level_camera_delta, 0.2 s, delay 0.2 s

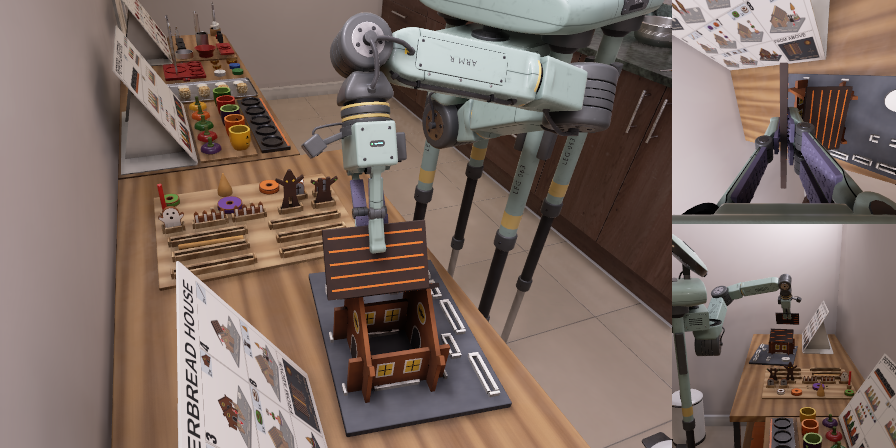R 63 376 487, 11 85 -52, -18 53 83, 7. Base. Camera 618, 2 59 81, 100 -3 0

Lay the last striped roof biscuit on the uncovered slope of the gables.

R536533471495501498501
